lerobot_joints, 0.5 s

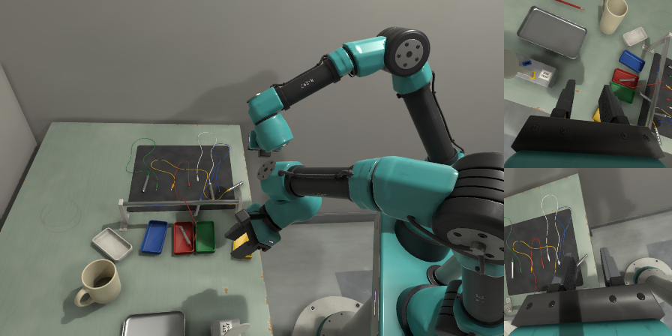R joints -18 38 93 115 -70 121, 617 -151 206, 26 -58 -77, -93 -37 -4, 40. L joints -13 25 113 94 -48 110, 572 223 212, 57 41 -72, 59 -81 1, 40. Camera 496 637 896, 12 -70 -71, -95 -28 12
{"right_j1.pos": -17.8, "right_j2.pos": 38.4, "right_j3.pos": 93.0, "right_j4.pos": 115.0, "right_j5.pos": -69.6, "right_j6.pos": 120.6, "right_grip.pos": 42, "left_j1.pos": -13.0, "left_j2.pos": 24.9, "left_j3.pos": 113.3, "left_j4.pos": 93.9, "left_j5.pos": -47.8, "left_j6.pos": 109.5, "left_grip.pos": 43}

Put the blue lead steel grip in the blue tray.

{"right_j1.pos": -8.1, "right_j2.pos": 26.5, "right_j3.pos": 102.2, "right_j4.pos": 115.6, "right_j5.pos": -64.5, "right_j6.pos": 113.2, "right_grip.pos": 42, "left_j1.pos": -18.4, "left_j2.pos": 40.0, "left_j3.pos": 93.8, "left_j4.pos": 106.8, "left_j5.pos": -60.4, "left_j6.pos": 111.8, "left_grip.pos": 43}
